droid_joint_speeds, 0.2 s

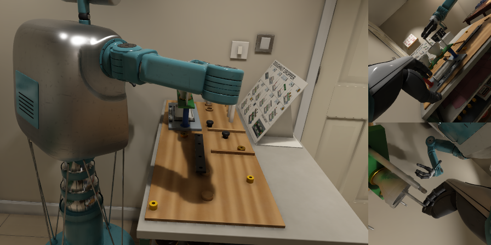R joints 101 83 -104 136 9 14 -13, 433 -143 259, 86 50 -11, -50 87 3, 3, tips 15 36 124, 22 53 125, 5 55 125. L joints 19 22 -4 139 64 -84 -17, 388 103 142, 20 -37 -91, -44 79 -42, 54, tips 15 -12 125, 21 -81 126, 4 -82 125. Torso joints 299. Base. Camera -442 -932 532, 68 61 -41, 69 -72 7

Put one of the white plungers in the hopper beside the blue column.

[-0.14, -0.01, 0.06, -0.01, 0.11, 0.01, -0.18, 1.00, 0.000, 0.000, 0.000, 0.000, 0.000, 0.000, 0.000, 0.000, 0.000, 0.00, 0.00, 0.00, 0.00, 0.00, 0.00, 0.00, 0.43, 0.000, 0.000, 0.000, 0.000, 0.000, 0.000, 0.000, 0.000, 0.000, 0.000, 0.000, 0.000, 0.00]
